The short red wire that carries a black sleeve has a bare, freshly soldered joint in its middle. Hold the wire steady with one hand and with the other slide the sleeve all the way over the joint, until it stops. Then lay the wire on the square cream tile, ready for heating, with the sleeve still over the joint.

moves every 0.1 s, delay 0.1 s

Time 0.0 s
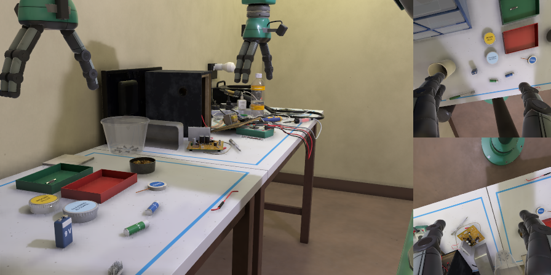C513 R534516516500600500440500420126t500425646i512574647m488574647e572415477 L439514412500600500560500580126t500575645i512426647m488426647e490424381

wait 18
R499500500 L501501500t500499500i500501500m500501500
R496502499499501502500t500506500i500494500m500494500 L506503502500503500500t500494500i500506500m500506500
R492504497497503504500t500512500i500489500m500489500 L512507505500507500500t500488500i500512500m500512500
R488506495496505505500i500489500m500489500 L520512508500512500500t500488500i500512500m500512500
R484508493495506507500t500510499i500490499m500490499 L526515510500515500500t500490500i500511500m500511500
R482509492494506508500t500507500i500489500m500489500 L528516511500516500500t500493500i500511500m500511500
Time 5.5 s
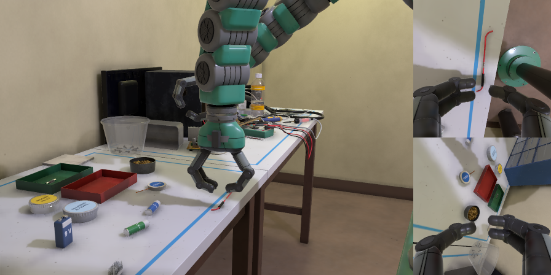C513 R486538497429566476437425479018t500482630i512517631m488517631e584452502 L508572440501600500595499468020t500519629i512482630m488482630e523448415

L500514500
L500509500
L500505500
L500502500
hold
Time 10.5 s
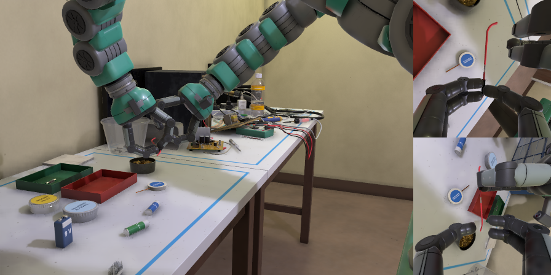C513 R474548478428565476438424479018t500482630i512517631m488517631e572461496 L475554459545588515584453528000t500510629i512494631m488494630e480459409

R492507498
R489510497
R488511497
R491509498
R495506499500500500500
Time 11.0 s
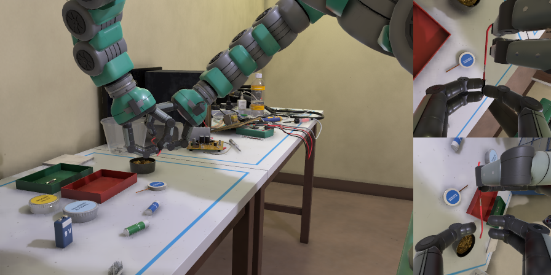C513 R469552476428565476438424479018t500482630i512517631m488517631e567466495 L475554459545588515584453528000t500510629i512494631m488494630e480459409

hold
R499501500
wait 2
Rt500503500i500497500m500497500
Rt500505500i500495500m500495500
hold
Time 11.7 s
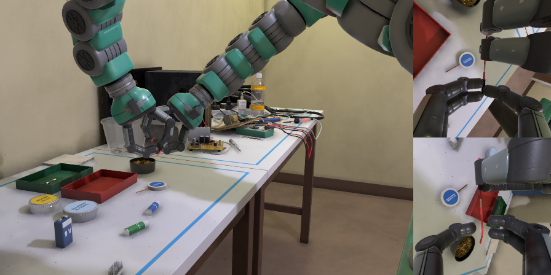C513 R468553476428565476438424479016t500483630i512516631m488516631e566466495 L475554459545588515584453528000t500510629i512494631m488494630e480459409

Rt500504500i500495500m500495500
Rt500503500i500495500m500495500
Rt500503500i500495500m500495500
Rt500504500i500495500m500495500
Rt500504500i500495500m500495500
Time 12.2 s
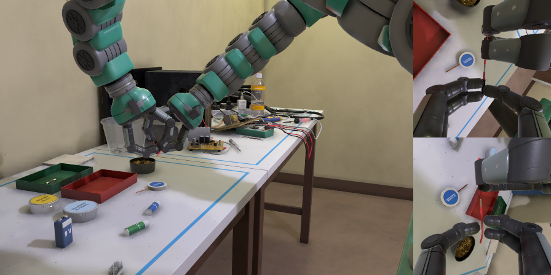C513 R468553476428565476438424479003t500489630i512509631m488509631e566467495 L475554459545588515584453528000t500510629i512494631m488494630e480459409

Rt500504499i500496500m500496500
Rt500500499i500499499m500499499
Rt500502497i500498498m500498498
Li500507496m500506497
Rt500503498i500497499m500498499
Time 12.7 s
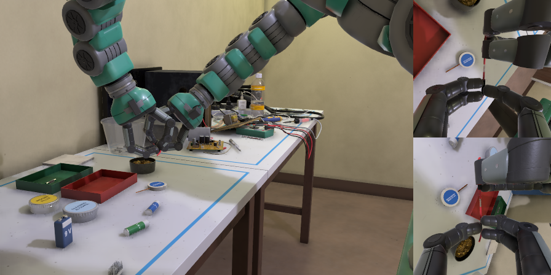C513 R468553476428565476438424479000t500491629i512506630m488505630e566466495 L475554459545588515584453528000t500510629i512494631m488494630e480459409

Rt500503499
hold
hold
R500500500m500498499
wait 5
L499500503
L498500506
L498500509
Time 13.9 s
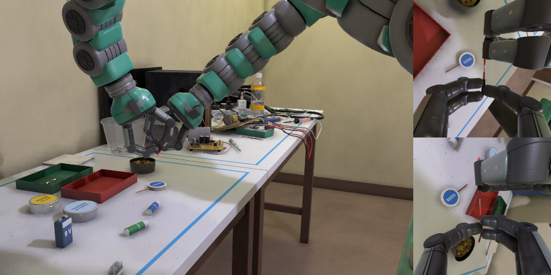C513 R468553476428565476438424479000t500492629i512505630m488505630e566466495 L475554460545588515583453528000t500510630i512494631m488494630e480460410

L497499510
L496500510
L496500510
L497500509
L498500507
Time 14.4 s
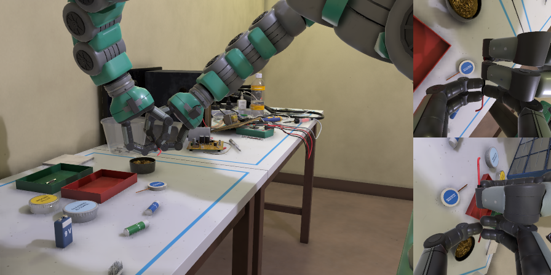C513 R468553476428565476438424479000t500492629i512505630m488505630e566466495 L473554465545588515584453528000t500510630i512494631m488494630e480464414

L499500504
L499500503
hold
hold
hold
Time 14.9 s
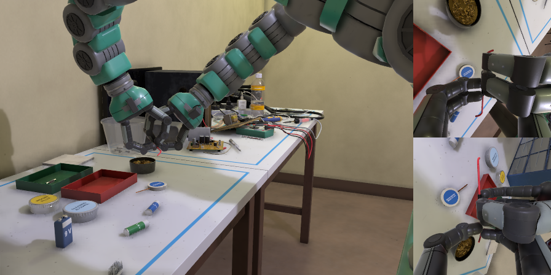C513 R468553476428565476438424479000t500492629i512505630m488505630e566466495 L472554467545588515584453528000t500510630i512494631m488494631e479465415

Lt500496498i500504498m500503499
Lt500500499i500501500m500501500
Lt500501500i500499500m500499500
Lt500502500i500498500m500498500
Lt500503500i500497500m500497500
Lt500504500i500496500m500496500
Rt500503498m500497498 Lt500507500i500491500m500491500
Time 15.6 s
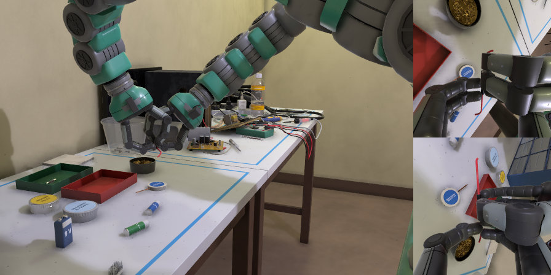C513 R468553476428565476438424479000t500492629i512505630m488505630e566466495 L472554467545588515584453528004t500513630i512492631m488492631e480465415

Lt500505500
Rt500505497i500497499m500496498 Lt500503500
hold
hold
Rt500506496i500496498m500495497
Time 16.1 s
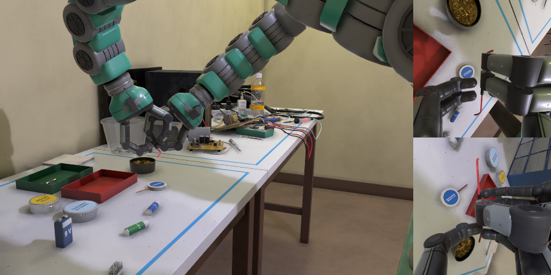C513 R468553476428565476438424479000t500492629i512505630m488505630e566466495 L472554467545588515584453528017t500518630i512483631m488484631e480465415

Li500500499
hold
Rt500507495i500495497m500494496
hold
hold
L496491497
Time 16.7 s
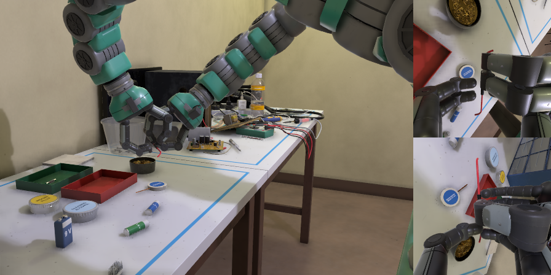C513 R468553476428565476438424479000t500493629i512505630m488505630e566466495 L472554467545588515584453528018t500518630i512484630m488483631e480465415

R499500500500501500500 L491482493
R496500503500503499500 L485473488
R491500507500505499500 L482469483
R486500512500509499500 L481471476
R481500516500512498500t500504498i500495498m500496498 L480477472
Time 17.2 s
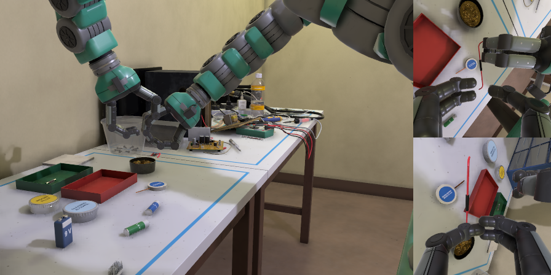C513 R465553479427566481436425484000t500496627i512503629m488503629e563466494 L465540459544588516584453528018t500518630i512484630m488483631e476457408

R476500519501514497500 L480480467
R473500522501517497500i500496498 L481483466
R471499524501518497500i500496498m500496498 L483486470
R471499525501518497500t500505498 L486488476
R473500521501517497500 L490492483
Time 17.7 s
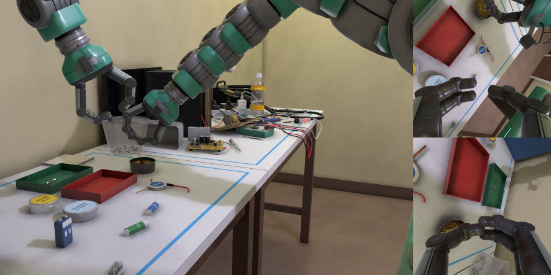C513 R450554492429571502429429504000t500496627i512502629m488502629e545461484 L455531443544588516584453528018t500518630i512484630m488483631e471451396

R475499519501516497500t500503499i500497499m500497499 L494496489
R479498517501514498500t500499501i500500501m500500501 L497497494
R485500511501510499500 L498498497
R489500509501507499500
R489499508501507499500i500500499
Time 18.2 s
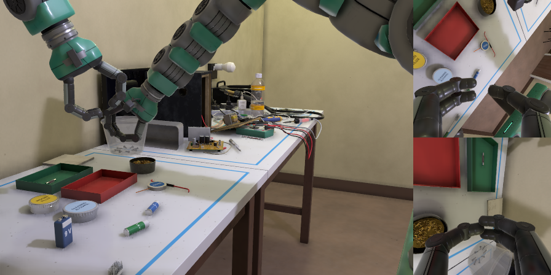C513 R440554501435574518429432519000t500494629i512503631m488503631e528458473 L453530440545588515584453528018t500518630i512484630m488483631e470451394

R489498509501507499500
R489499509501506499500 L500500500
R489498510500506500500
R491499508500505500500t500501500
R491501506500505500500
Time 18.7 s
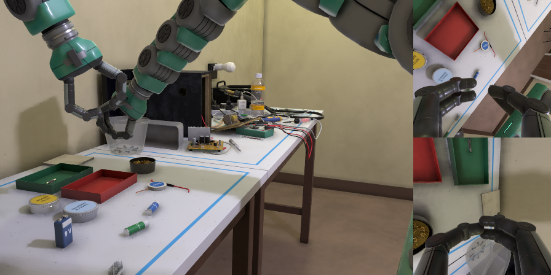C513 R435553506439575526430433526000t500494629i512504630m488503631e521462464 L453530440545588515584453528018t500518630i512484630m488483631e470451394

R490501506500505499500
R491501506499504499500
R491501505499504500500
R490500507500505500500
R486499509500507499500 L500500500
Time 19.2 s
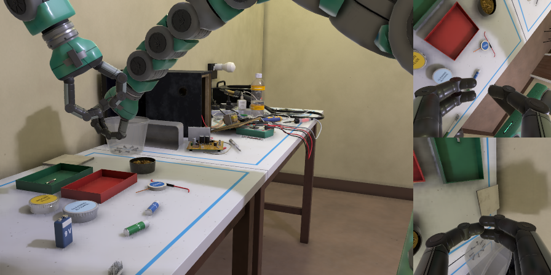C513 R430554509443576531432435533000t500495629i512504630m488503631e519468464 L453530440545588515584453528018t500518630i512484630m488483631e470451394

R482501514500510498500
R477500518501512499500e481521513
R476502520501512499500e477523511
R476506520501511499500e474528508
R478510520501511499500e474534505 L500500500
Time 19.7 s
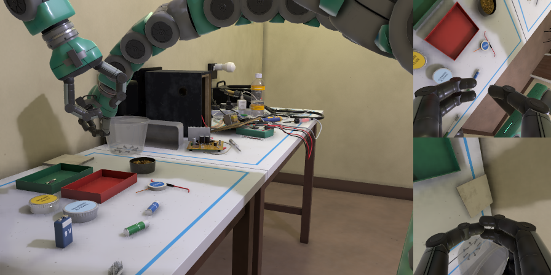C513 R419555519454578542437438547000t500495629i512504630m488503631e508480471 L453530440545588515584453528018t500518630i512484630m488483631e470451394

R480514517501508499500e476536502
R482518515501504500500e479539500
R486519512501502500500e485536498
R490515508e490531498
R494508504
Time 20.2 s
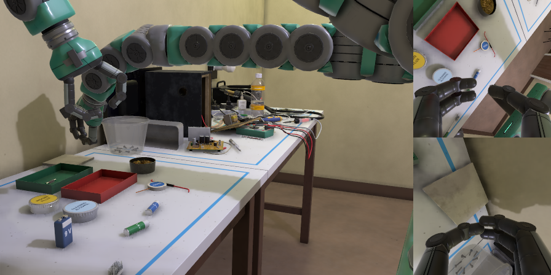C513 R410563527459579546440439552000t500495629i512504630m488503631e498501472 L453530440545588515584453528018t500518630i512484630m488483631e470451394

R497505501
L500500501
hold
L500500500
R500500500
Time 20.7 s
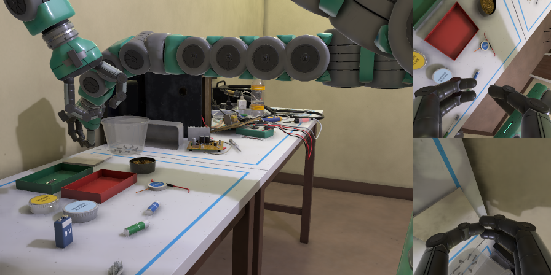C513 R410564527458578546441438551000t500495629i512504630m488503631e497503472 L453530440545588515584453528018t500518630i512484630m488483631e470451394

hold
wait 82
R501500499
R506499495498503500500t500499500i500501500m500501500
R513497489496508500500t500493501i500507500m500507500
R521496482493512499500t500488502i500512500m500513500
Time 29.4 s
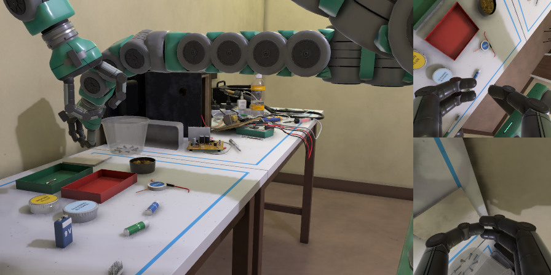C513 R412564525460579546443439554000t500494629i512504631m488504631e498496470 L453530440545588515584453528018t500518630i512484630m488483631e470451394

R526493478492515499500t500487501i500513500m500513500
R529494476491516499500
R530493476490517499500t500496499m500505500
R530495476490517498500
R530495476490517498500
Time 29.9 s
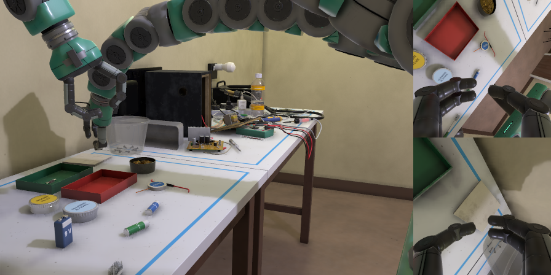C513 R427560513472585543462448577019t500481630i512518631m488517631e502476461 L453530440545588515583453528018t500518630i512484630m488483631e470451394

R529495476490517498500
R529494476490517498500
R528495475490517498500
R529494476490517498500
R529494476489517498500
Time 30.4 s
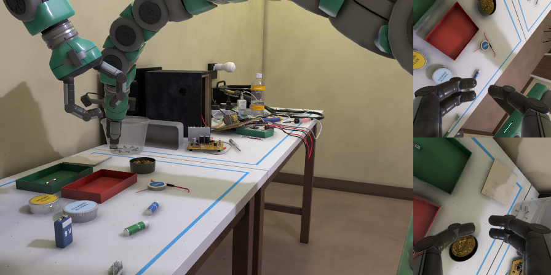C513 R443558500485593534488464592020t500481629i512518631m488518631e508463456 L453530440545588515584453528018t500518630i512484630m488483631e470451394

R529495476489517498500
R530495476490517498500
R530495476490517498500
R529494477490517498500
R530494477490516498500
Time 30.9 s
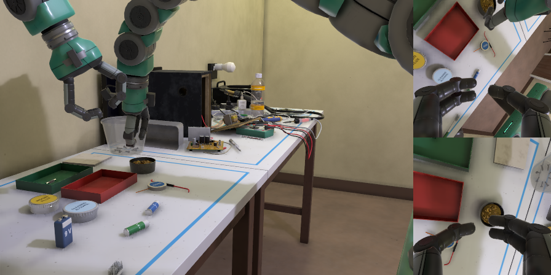C513 R460555487494598520517481597020t500481629i512518631m488518631e516452455 L453530440545588515584453528018t500518630i512484630m488483631e470451394

R529494477490516498500
R529497476490517498500
R532504474490516499500
R532512474491514499500
R529522478494509498500
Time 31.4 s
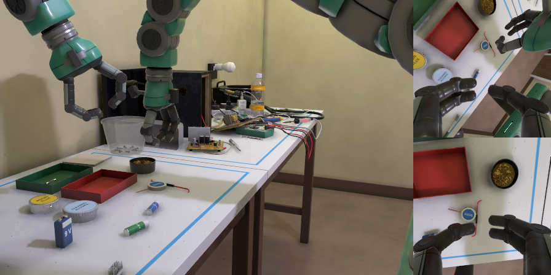C513 R478555473499600504545497589020t500481629i512518631m488518631e526445455 L453530440545588515584453528018t500518630i512484630m488483631e470451394

R520524484497504499500
R513521489
R507515493
R504508497
hold
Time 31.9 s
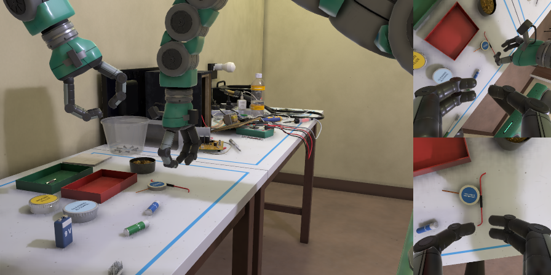C513 R486565466500600501550499586020t500481629i512518631m488518631e526448454 L453530440545588515584453528018t500518630i512484630m488483631e470451394

hold
hold
R500505499500501500500
R500511499
R501515499
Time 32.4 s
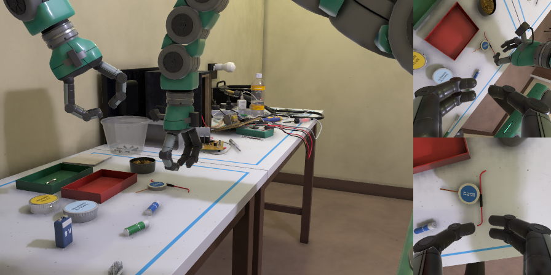C513 R486567466500600501551499586020t500481629i512518631m488518631e525450454 L453530440545588515584453528018t500518630i512484630m488483631e470451394

R500516499499501500500
R500517499
R500517499
R500514500
R500510500
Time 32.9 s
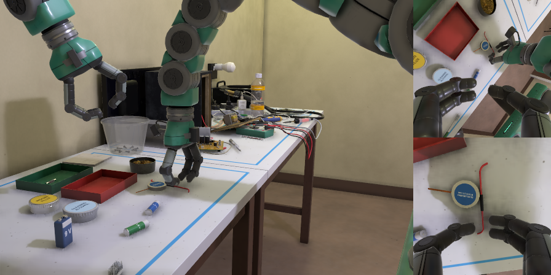C513 R486576465500600500552500586020t500481629i512518631m488518631e522456455 L453530440545588515584453528018t500518630i512484630m488483631e470451394

R500507500
R500504500
hold
R500502500
Rt500500501
hold
Rt500503501i500498501m500498501
Rt500505501i500496501m500496501
R500501500
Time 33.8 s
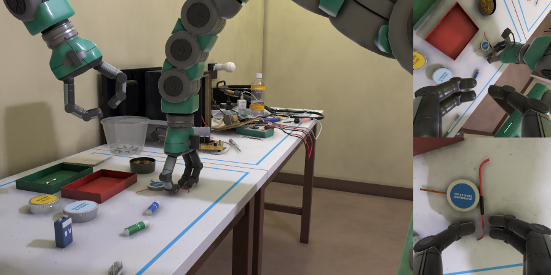C513 R486578465500600500552500586018t500482629i512517630m488517630e522457455 L453530440545588515584453528018t500518630i512484630m488483631e470451394

Rt500504500i500495500m500495500
Rt500503500i500495500m500495500
Rt500503500i500495500m500495500
Rt500503500i500496500m500495500
Rt500503500i500496500m500496500
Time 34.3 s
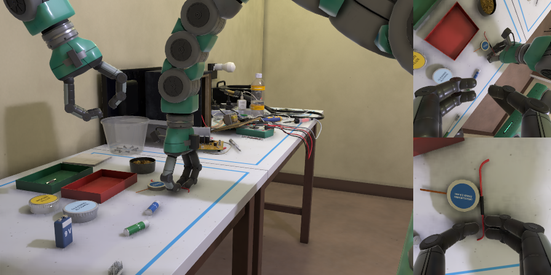C513 R486578465500600500552500586005t500488629i512510630m488510630e522457455 L453530440545588515584453528018t500518630i512484630m488483631e470451394

Rt500503500i500496500m500496500
Rt500503501i500496501m500496501
Rt500503501i500496501
Rt500504501
Rt500500499i500500499m500499499
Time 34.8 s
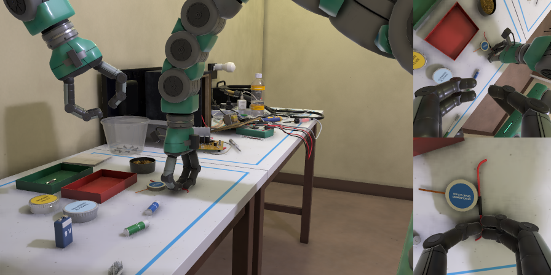C513 R486578465500600500552500586000t500492630i512506631m488505631e522457455 L453530440545588515584453528018t500518630i512484630m488483631e470451394

Rt500502498i500499498m500498498
Ri500498498
Rt500503498i500497499m500497499
R500500500t500503499
hold
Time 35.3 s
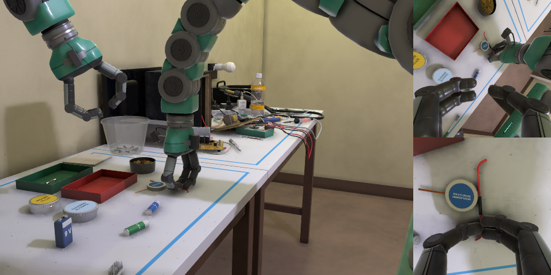C513 R486578465500600500552500586000t500492629i512505630m488505630e522457455 L453530440545588515584453528018t500518630i512484630m488483631e470451394

hold
R502499499
R505498499
R509497497
R512498496
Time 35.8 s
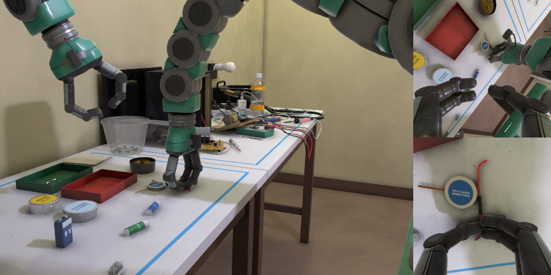C513 R488577464500600500552500586000t500492629i512505630m488505630e523456455 L453530440545588515584453528018t500518630i512484630m488483631e470451394

R512500496t500504498i500497499m500497498
R509501497
R505501498t500505497i500496498m500496498
R502501499
Ri500495498m500495497
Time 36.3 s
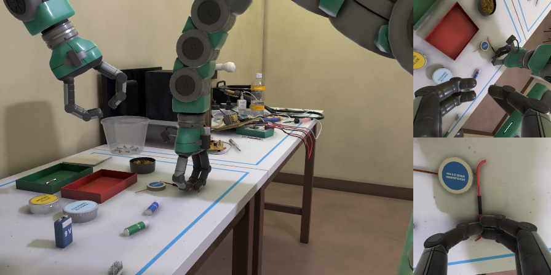C513 R493577463500600500552500586000t500493629i512505630m488505631e525454454 L453530440545588515584453528018t500518630i512484630m488483631e470451394

Rt500506496i500495497m500494496
hold
hold
R500501500t500504498i500497499m500497498
Rt500500501i500499500m500500501
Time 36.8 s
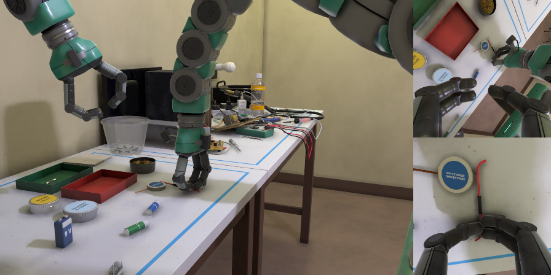C513 R493578463500600500552500586000t500493629i512505630m488505631e525455454 L453530440545588515584453528018t500518630i512484630m488483631e470451394

Rt500499500i500501500m500501500
Rt500498500i500502500m500502500
Rt500497499i500503499m500503499
Rt500496500i500504500m500504500
Rt500491500i500510500m500510500
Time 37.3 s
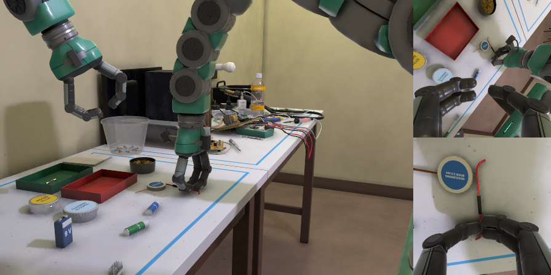C513 R493578463500600500552500586000t500490629i512507630m488507630e525455454 L453530440545588515584453528018t500518630i512484630m488483631e470451394

Rt500491500i500511500m500511500
R500499500i500509500
R500497500
R499493501
R498489502
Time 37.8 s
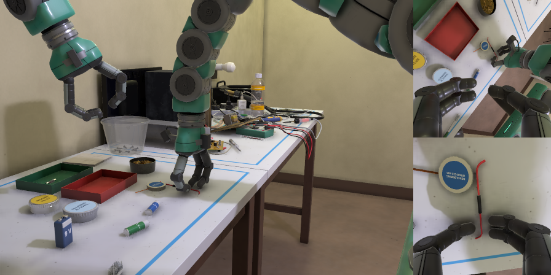C513 R492576463500600500552500586020t500481629i512518630m488518631e526454454 L453530440545588515584453528018t500518630i512484630m488483631e470451394

R493487505
R488487507
R487491508
R489495507
R491497506
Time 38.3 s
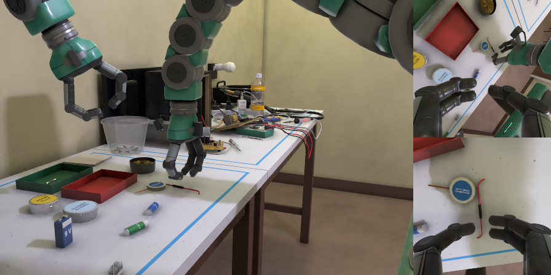C513 R487571466500600500552500586020t500481629i512518630m488518631e525451456 L453530440545588515584453528018t500518630i512484630m488483631e470451394

R494498504
R497499501
hold
hold
hold
R500505499500499500500
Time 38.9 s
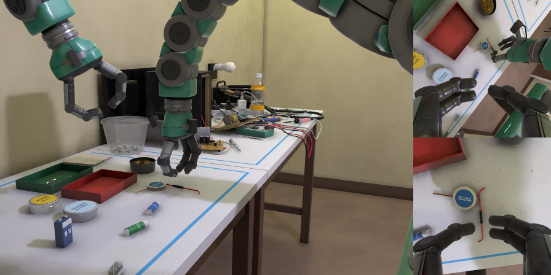C513 R485570467500600500552500586020t500481629i512518630m488518631e524452456 L453530440545588515584453528018t500518630i512484630m488483631e470451394

R499510499
R499513499500499500500
R500514499
R500513499
R499509500
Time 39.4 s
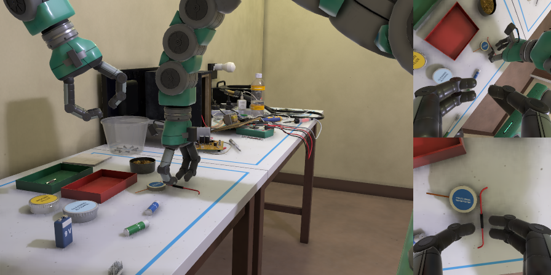C513 R485576467500600500550500586020t500481629i512518630m488518631e522457456 L453530440545588515584453528018t500518630i512484630m488483631e470451394

R499506500
R500503500
hold
Ri500500501
hold
Rt500500501m500500501
Rt500503501i500498501m500498501
Rt500505500i500495500m500496500
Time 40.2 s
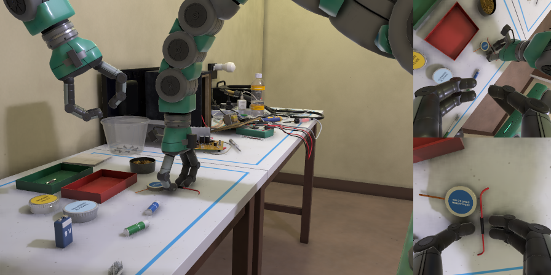C513 R485578467500600500551500586020t500481629i512518630m488518630e521458456 L453530440545588515584453528018t500518630i512484630m488483631e470451394

Ri500495500m500495500
Rt500504500i500495500m500495500
Rt500503500i500495500m500495500
Rm500496500
Rt500503500i500495500m500495500
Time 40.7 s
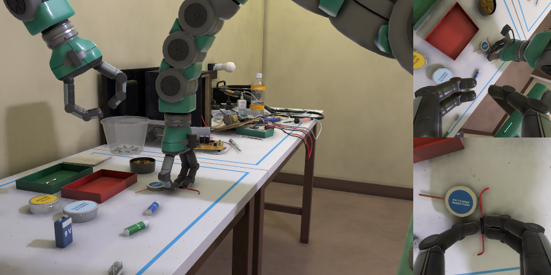C513 R485578467500600500551500586007t500487629i512510630m488511630e521458456 L453530440545588515584453528018t500518630i512484630m488483631e470451394

Rt500503500i500496500m500496500
Rt500504501i500496501m500496501
R500501500t500504501i500496501m500496501
Rt500500499i500499500m500499500
Rt500501498i500498498m500498498
